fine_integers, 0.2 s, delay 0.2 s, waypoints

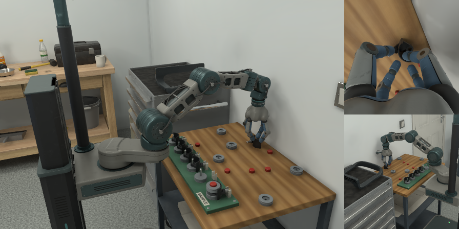R 711 -3 58, 0 0 -100, 25 -97 0, 50, tips 0 -35 157, 16 0 157, 0 35 157, -16 0 158. Base. Camera -38 -1086 714, 28 88 -39, 95 -31 -3
71138,-299,5848,31129,4005,-22,5047,0,-3472,15739,1584,0,15744,0,3475,15737,-1586,0,15755,0,0,0

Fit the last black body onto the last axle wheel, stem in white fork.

71157,-348,5024,31131,4002,5,4974,0,-3465,15742,1598,0,15805,0,3360,15781,-1589,0,15756,7,2,4
